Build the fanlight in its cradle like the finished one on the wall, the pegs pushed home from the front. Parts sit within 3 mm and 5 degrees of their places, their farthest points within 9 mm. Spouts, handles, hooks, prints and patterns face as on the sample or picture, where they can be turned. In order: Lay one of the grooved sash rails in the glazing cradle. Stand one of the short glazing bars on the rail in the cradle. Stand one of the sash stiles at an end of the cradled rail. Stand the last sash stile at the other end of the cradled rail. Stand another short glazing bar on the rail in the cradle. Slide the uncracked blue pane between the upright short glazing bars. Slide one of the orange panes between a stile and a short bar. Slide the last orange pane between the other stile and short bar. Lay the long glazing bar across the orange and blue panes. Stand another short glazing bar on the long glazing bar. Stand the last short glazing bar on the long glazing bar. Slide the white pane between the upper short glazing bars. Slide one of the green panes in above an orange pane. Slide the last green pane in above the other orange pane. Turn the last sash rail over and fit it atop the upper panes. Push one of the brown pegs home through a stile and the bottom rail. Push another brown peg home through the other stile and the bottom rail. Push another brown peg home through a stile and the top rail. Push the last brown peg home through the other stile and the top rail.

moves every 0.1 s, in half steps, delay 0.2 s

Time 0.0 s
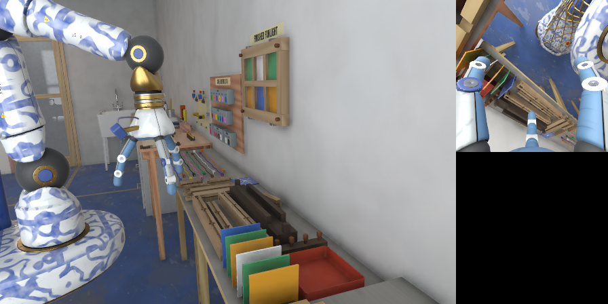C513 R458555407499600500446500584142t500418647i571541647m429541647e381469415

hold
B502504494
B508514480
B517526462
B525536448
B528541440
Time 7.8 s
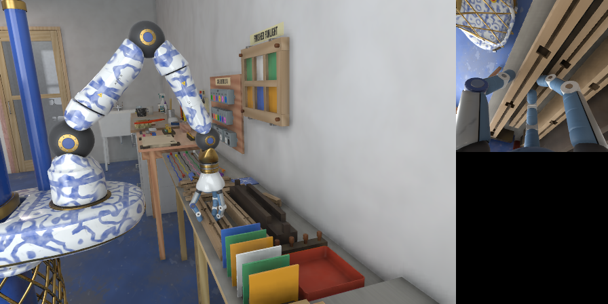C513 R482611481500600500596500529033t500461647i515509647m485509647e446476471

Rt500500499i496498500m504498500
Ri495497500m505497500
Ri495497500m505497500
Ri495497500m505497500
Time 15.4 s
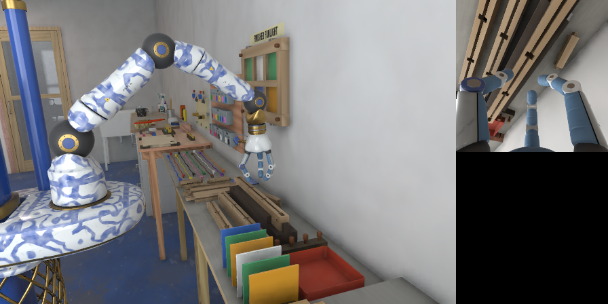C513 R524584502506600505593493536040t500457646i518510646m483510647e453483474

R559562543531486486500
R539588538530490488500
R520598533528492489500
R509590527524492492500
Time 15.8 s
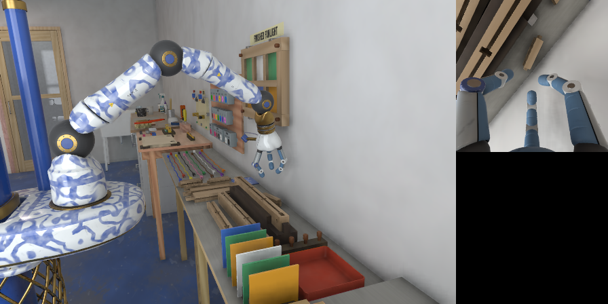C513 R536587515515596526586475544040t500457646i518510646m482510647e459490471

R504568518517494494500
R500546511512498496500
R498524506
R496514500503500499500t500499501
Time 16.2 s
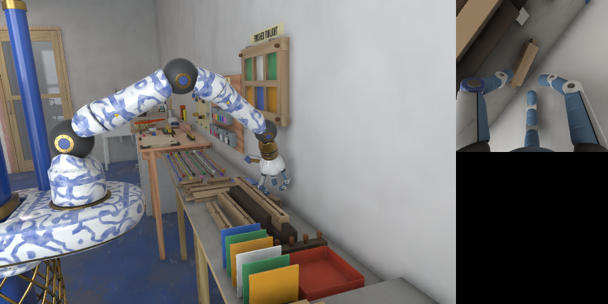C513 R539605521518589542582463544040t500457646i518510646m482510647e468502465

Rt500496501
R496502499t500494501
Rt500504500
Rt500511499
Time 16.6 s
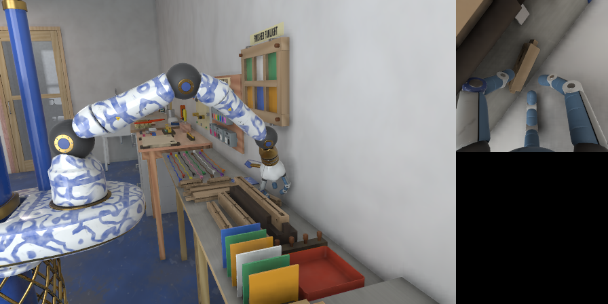C513 R539608522518588544582462543040t500458647i518510646m482510647e469505463

Rt500518498
Rt500515497
Rt500501499
Rt500493501
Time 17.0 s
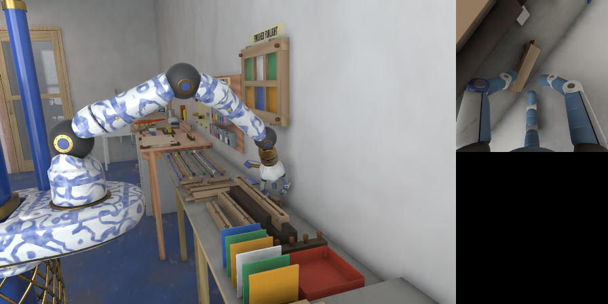C513 R539608522519588544582461543032t500470646i518510646m482510647e469504463

Rt500491502
hold
hold
Rt500499500
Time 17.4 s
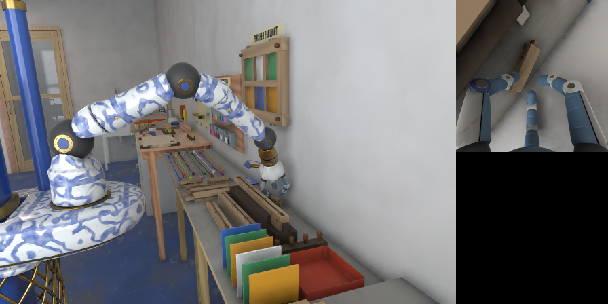C513 R539608522519588544582461543034t500467646i518510646m482510647e469504463

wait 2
R500516500
R500532500
R500534500499500502500
R500526500499498504500
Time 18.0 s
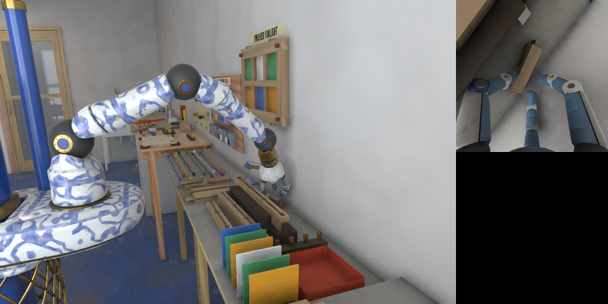C513 R539610522519588544582461543035t500465647i518510646m482510647e470505463

R498516499496498505500
R498508499495498507500
R498504499495498509500
R497504497495496509500
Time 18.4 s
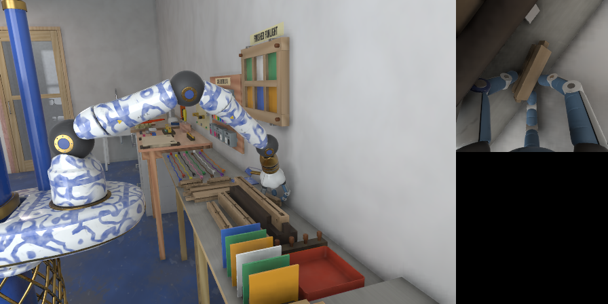C513 R539615522515589542582465545035t500465647i518510646m482510647e471510465

R497504497493496508500
R496504499493496508500
R498504499495498509500t500499500
R498504499495498509500t500498500
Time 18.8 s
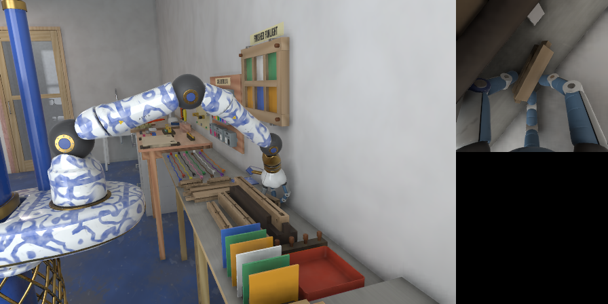C513 R538616522509592539583472548035t500465647i518511646m482510647e472512467

R497504497495498509500t500497500
R496504499495498507500t500496500
R498504499497498503500t500495500
R498502499t500493501
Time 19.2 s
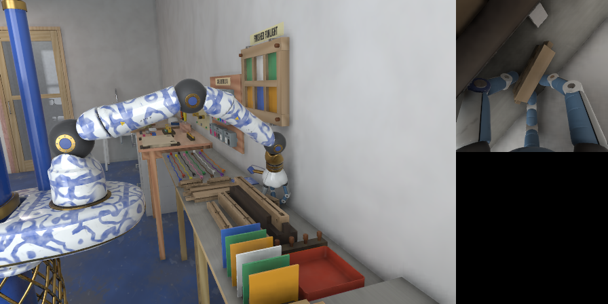C513 R538616521503593536584479550035t500466646i518511646m482510647e472515470

Rt500492501
R499502497500500500500t500491502
hold
Rt500492502
Rt500502500i498499500m503499500
R498502499t500504500i496498500m505498500
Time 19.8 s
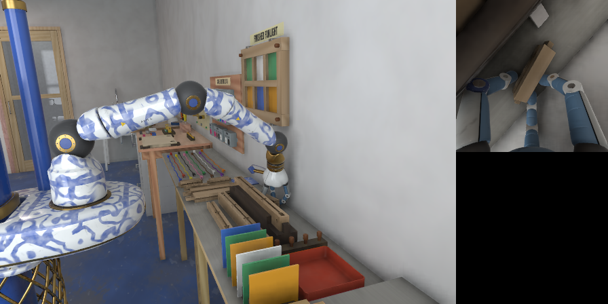C513 R538616521501594534584480551036t500464646i518511646m482510647e472516471

R500502500t500505500
Rt500505500i496497500m505497500
R503500503t500504500i496497500m505497500
Rt500504500i496497500m505497500
Rt500499500i495497500m505497500
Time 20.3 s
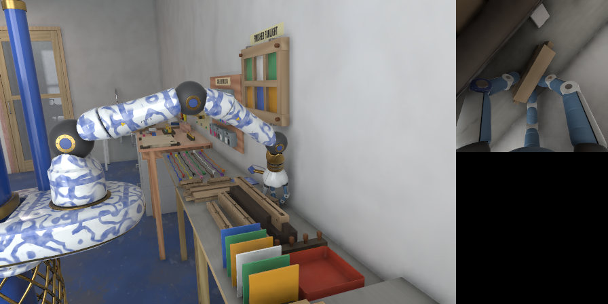C513 R537617521501594534584480551027t500469646i515509647m486508647e472517471

Ri495497499m505497499
Ri494496499m506497499
Ri494496499m505497499
hold
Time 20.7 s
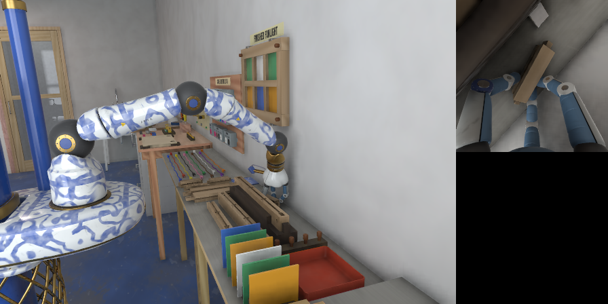C513 R538617522501594535584480551020t500469646i511507647m492505647e472517471

Ri494496499
Rt500512496i485491490m515491490
Rt500524490i473484476m527484476
Rt500533484i465480463m535480463
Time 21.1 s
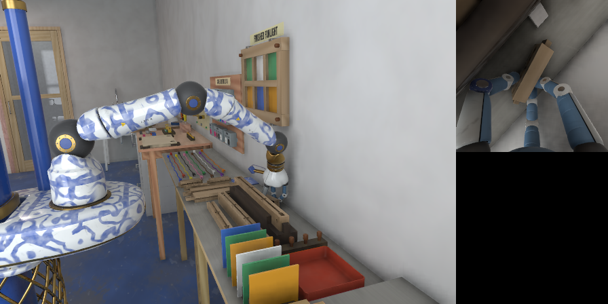C513 R538617522501594535584480551017t500468647i508505648m494504647e472517471

Ri466481465m534481465
Rt500530485i467482468m533482467
R500500500t500526488i469483471m530482471
R500484500t500526488i468483470m531481470
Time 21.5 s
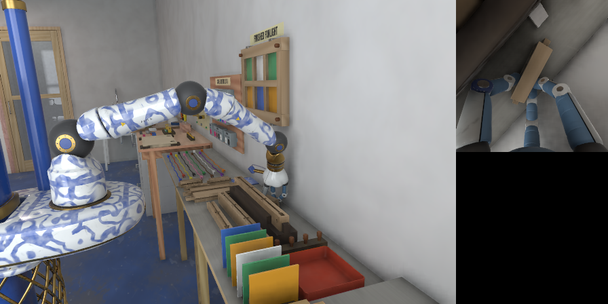C513 R538616521501594534584480551010t500472645i506502646m496503645e472517471

R499464497t500526487i468482468m532481468
R496442492498494493500t500527487i467482467m532481467
R495426485495490485500t500528486i466481466m533480466
R493430478491484478500
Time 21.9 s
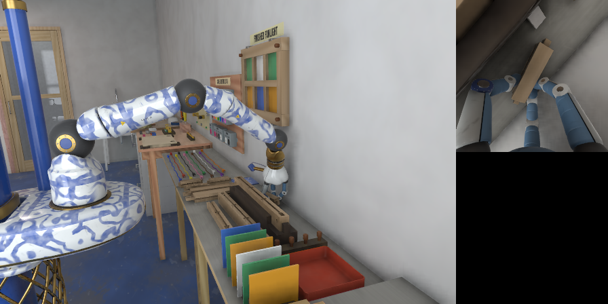C513 R538613521501594534584480551010t500473645i506503646m496503645e472514471

R495444474491480473500
R495454473490478471500
R493454472490478471500
R492456471490480471500
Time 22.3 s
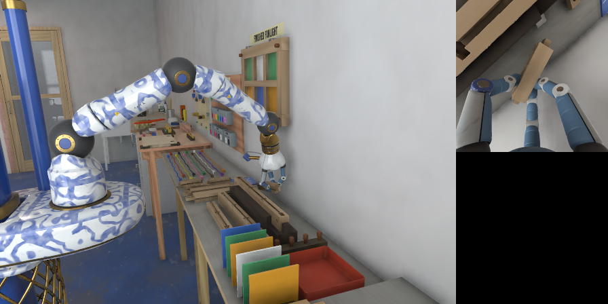C513 R537600517512594531574471561009t500473645i506503646m496503645e466499468

R493458472490480471500
R493460474490480471500
R493462474490480471500
R493466474488478470500
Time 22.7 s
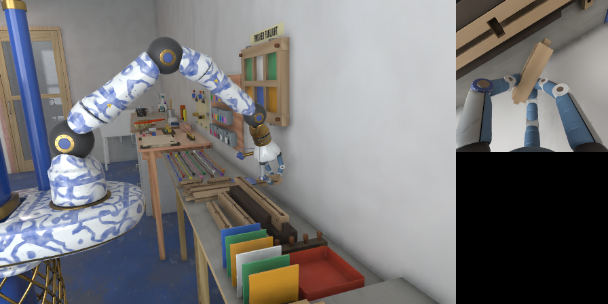C513 R536590511529592528555461573009t500473645i506503646m496503645e457486465

R493468474488478470500
R493472474489480472500
R490474475489480472500
R491480478490480471500
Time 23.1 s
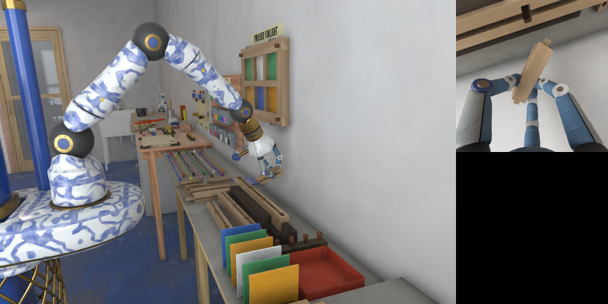C513 R535582505546585527531457585009t500473645i506503646m496503645e448476461

R491484478488480470500
R489488477488480470500
R487490478488480470500
R484492475488480470500
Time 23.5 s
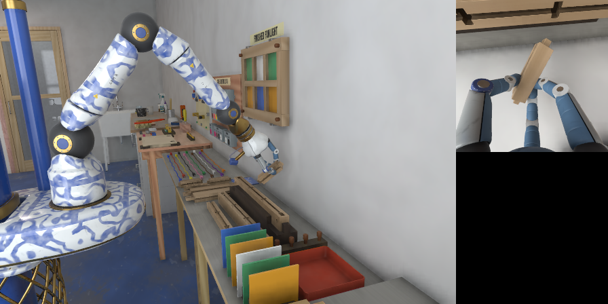C513 R534578500558577528511459590009t500473645i506503646m496503645e444473459

R483494472488482470500
R481494471488482468500
R481494471488482468500
R479494471488482470500
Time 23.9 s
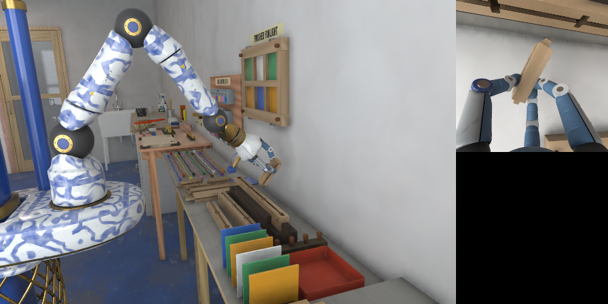C513 R531576494571563532486468594009t500473645i506503646m496503645e440470460

R478496468488482470500
R476496468488482468500
R476496468488484468500
R476496468490484469500
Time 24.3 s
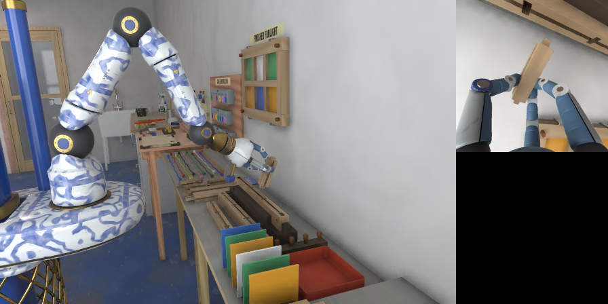C513 R527574489578551536470480593009t500473645i506503646m496503645e441470458

R475500469492484471500
R481516476494488476500
R488528485495492485500
R494524493498496493500
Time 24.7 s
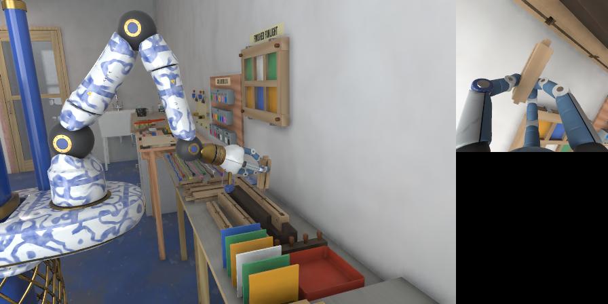C513 R521573482583534544454496589009t500473645i506503646m496503645e447475454

R498512499
R500504500
hold
hold
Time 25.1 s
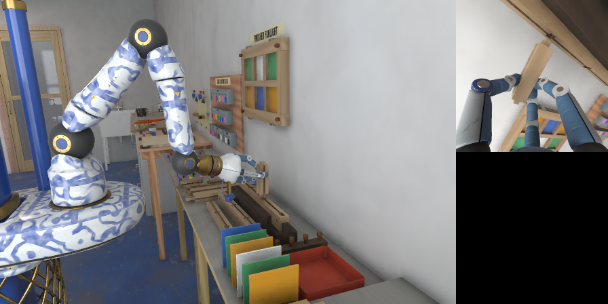C513 R520577481584530546452500588009t500473645i506503646m496503645e451479454

R500500500501504498500
R501502503501506498500
R501504503503508499500
R501502503503508499500
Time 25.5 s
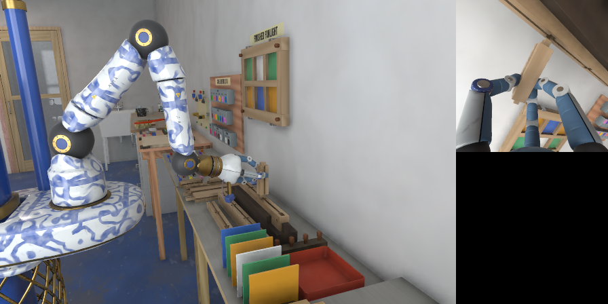C513 R520577481584530545453500588009t500473645i506503646m496503645e451479454

R501502503503508497500
R501504503503510497500
R501504503503510499500
R501502503503508499500
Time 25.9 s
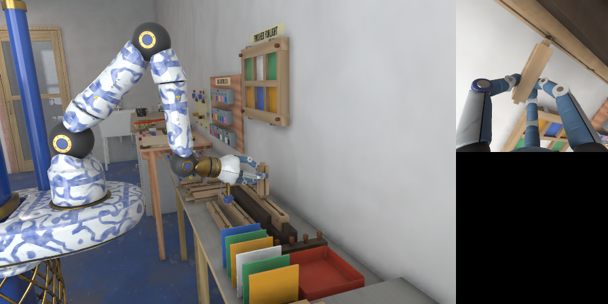C513 R521578481587528541458499591009t500473645i506503646m496503645e453480456

R501502503503508497500
R501502503503508499500
hold
hold
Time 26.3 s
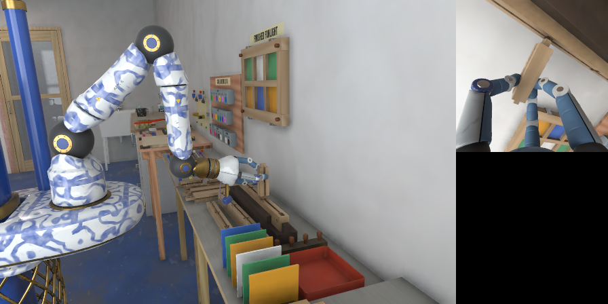C513 R521579481590526535465497593009t500473645i506503646m496503645e454482458

R501500498
hold
hold
hold
R500504500
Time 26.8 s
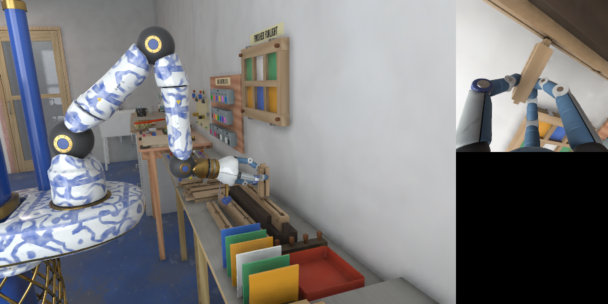C513 R521579481590526534466497594009t500473645i506503646m496503645e454482458

R500508500
R502508501
R502506501
R500506500
hold
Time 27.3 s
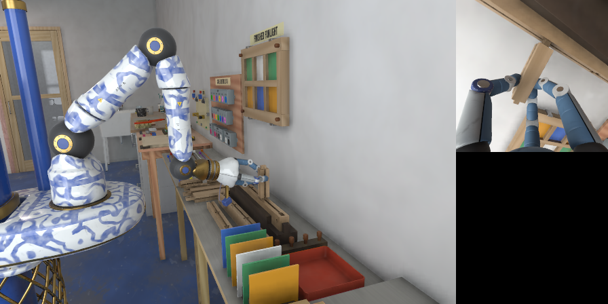C513 R521580482590526534466497594009t500473644i506503646m496503645e456483458

hold
hold
R500510500
R500516500
R500520500
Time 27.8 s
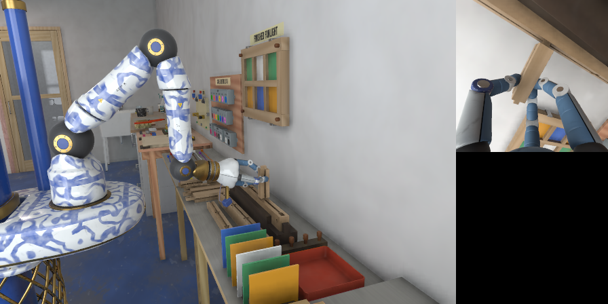C513 R521580482591525534466497594009t500473644i506503646m496503646e456483458

R500516500
R497508501
R499502504
hold
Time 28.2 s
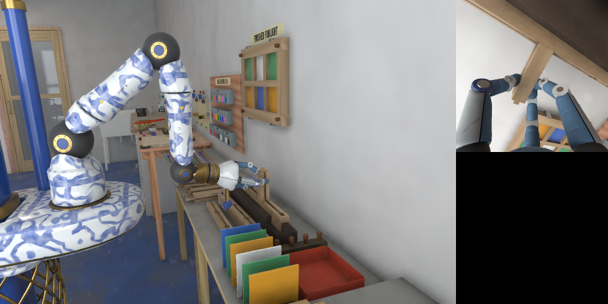C513 R521582482591525534466498594009t500473644i505503646m496503646e458486458

R499502504
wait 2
Rt500490501i497499496m504497495
Rt500477501i508505500m492504500
Rt500475501m492505500
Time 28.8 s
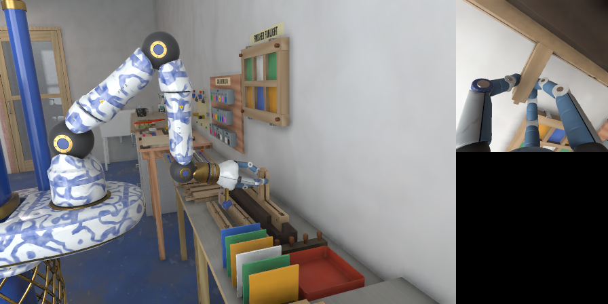C513 R521582482591525534466497594009t500473644i506503646m496503645e457485459

Rt500475499i510507501m490507501
Rt500491500i508505502m490506502
Rt500501501
Rt500506501
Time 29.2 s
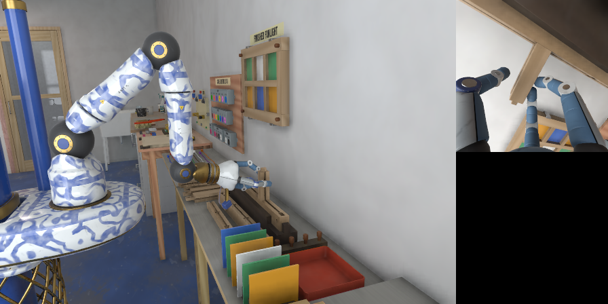C513 R521583482590526534466497594037t500448646i513507646m489506645e457485459

Rt500505501i501501500
hold
hold
R496496499499500504500
